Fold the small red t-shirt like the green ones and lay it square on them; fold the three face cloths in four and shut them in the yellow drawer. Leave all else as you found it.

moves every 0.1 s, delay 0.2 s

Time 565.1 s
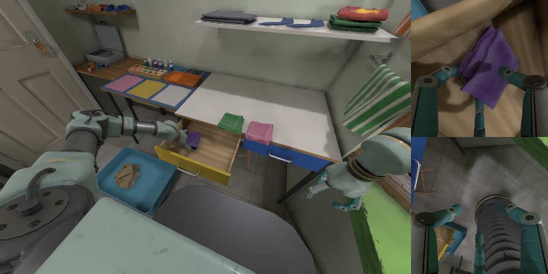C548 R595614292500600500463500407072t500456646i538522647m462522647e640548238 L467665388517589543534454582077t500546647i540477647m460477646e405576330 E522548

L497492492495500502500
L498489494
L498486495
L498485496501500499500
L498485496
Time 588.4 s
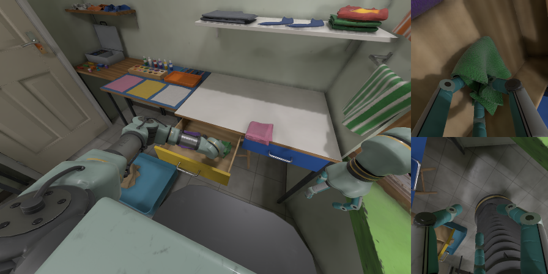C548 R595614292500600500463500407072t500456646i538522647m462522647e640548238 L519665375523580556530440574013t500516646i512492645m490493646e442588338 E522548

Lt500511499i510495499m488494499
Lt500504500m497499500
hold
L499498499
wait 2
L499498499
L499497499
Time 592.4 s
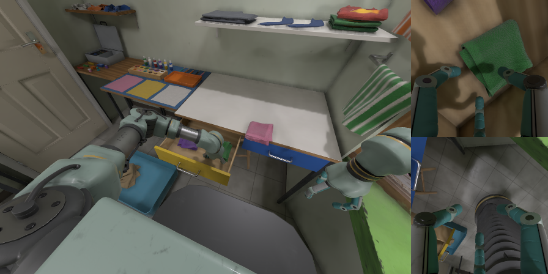C548 R595614292500600500463500407072t500456646i538522647m462522647e640548238 L515664364514593535535463586076t500546646i540477646m460477647e442581341 E522548

L497488495
L498486497501500499500
L499484498502500499500
L499485499503500498500
L500485499504500498500
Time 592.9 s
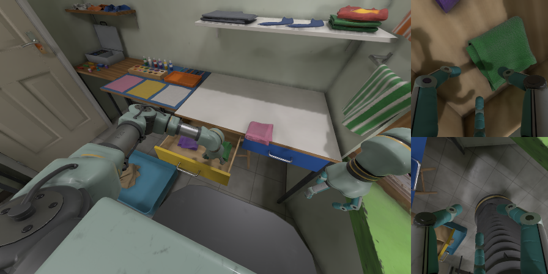C548 R595614292500600500463500407072t500456646i538522647m462522647e640548238 L513662361511595529536469588076t500546646i540477646m460477647e442578342 E522548

L499485500504500498500
L500485500504500499500
L500485500504500499500
L500485500504500498500
L499485500504500498500
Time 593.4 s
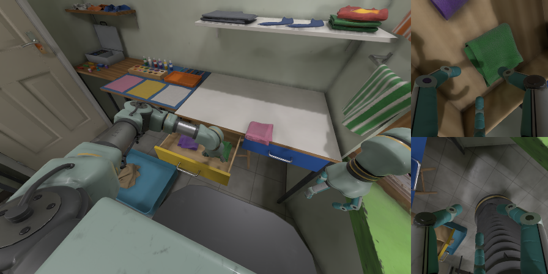C548 R595614292500600500463500407072t500456646i538522647m462522647e640548238 L513655361514593534535463586076t500546646i540477646m460477647e439575342 E522548

L499485500504500498500
L499485500505500498500
L500487500
L500488500503500499500
L500491500502500499500
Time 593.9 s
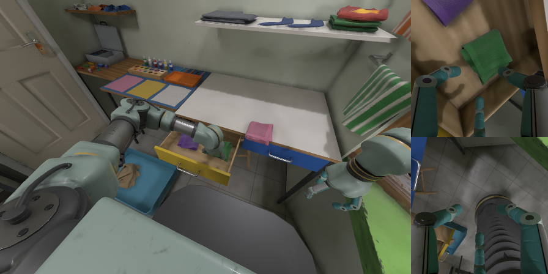C548 R595614292500600500463500407072t500456646i538522647m462522647e640548238 L514648361517590540534457583076t500546646i540477646m460477647e437573343 E522548

L499493499502500499500
hold
hold
hold
L504493500502500499500t500496500i496502500m504502500
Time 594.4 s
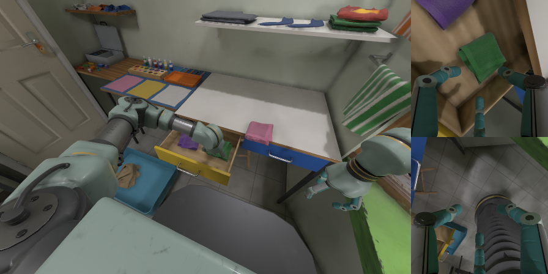C548 R595614292500600500463500407072t500456646i538522647m462522647e640548238 L514645361518588543533453582076t500546646i540477646m460477647e437571343 E522548

L509488501504500499500t500495500
L517481501507500497500t500495500i496502500m504502500
L522480501508500497500t500499500i499500500m501501500
L526481499508500497500t500494499i493504499m508505498
L529486498507500497500t500499500i498501500m502501500
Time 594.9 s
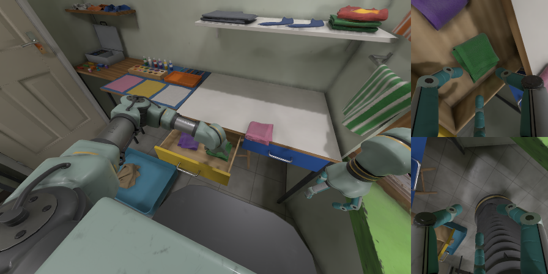C548 R595614292500600500463500407072t500456646i538522647m462522647e640548238 L518641362520585549532448579068t500541646i537479646m464479647e439570343 E522548

L532491496506500497500t500494499i493504499m507504498
L534494495505500497500t500501501i501500501m498499501
L535496494505500498500
L535497494505500498500
L535497494506500498500m498499500
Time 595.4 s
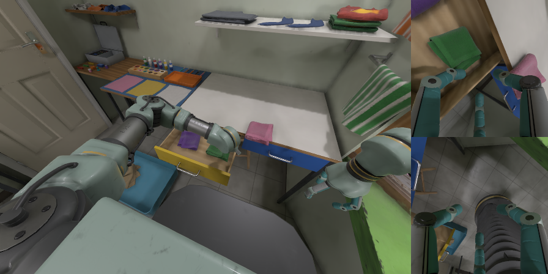C548 R595614292500600500463500407072t500456646i538522647m462522647e640548238 L531636362523580556530439574057t500537646i532481646m469482646e451571344 E522548

L535497494506500498500t500501500
L534498495505500497500
L534499498505500497500
L533500501504500498500
L533502504503500499500
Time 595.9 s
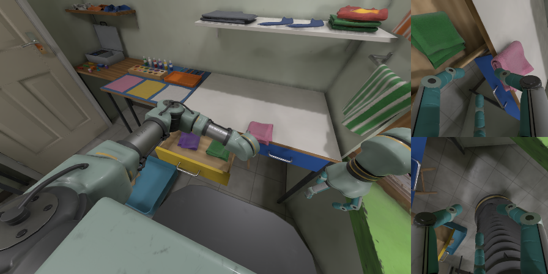C548 R595614292500600500463500407072t500456646i538522647m462522647e640548238 L549635360526573563528432568063t500540647i534480647m465480646e467574342 E522548

L529502506502500499500
L525503506502500499500
L518501505
L512501504502501499500
L506500502
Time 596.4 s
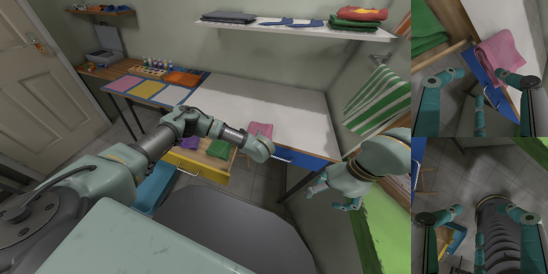C548 R595614292500600500463500407072t500456646i538522647m462522647e639548238 L562636362526570566527429565064t500540647i534480647m465480646e480576338 E522548

hold
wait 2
L499500501
L499501504
L499504507
L499505509
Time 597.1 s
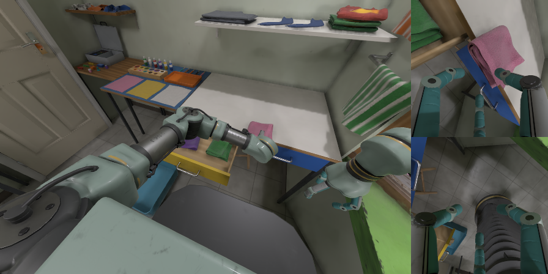C548 R595614292500600500463500407072t500456646i538522647m462522647e639548238 L566637363527569567527428564064t500540647i534480647m465480646e483577336 E522548

L500505511
L502503512
L503502512
L504502511
L504501511
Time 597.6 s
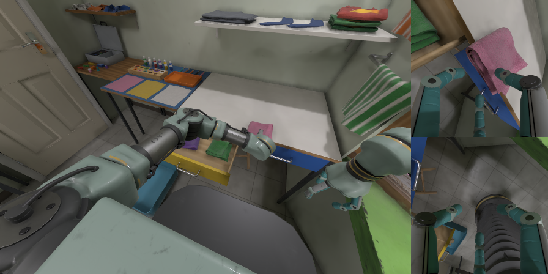C548 R595614292500600500463500407072t500456646i538522647m462522647e639548238 L566640368527569567527428564064t500540647i534480647m465480646e483578336 E522548

L504500511
L504499512
L504499512
L503500511
L503501509
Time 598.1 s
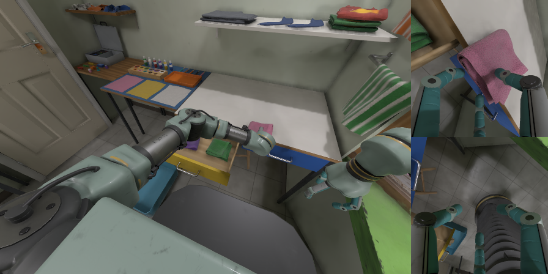C548 R595614292500600500463500407072t500456646i538522647m462522647e639548238 L569641373527569567527428564064t500540647i534480647m465480646e485578335 E522548

L502503506
L500505502
L499505500
L498504500
L499502500
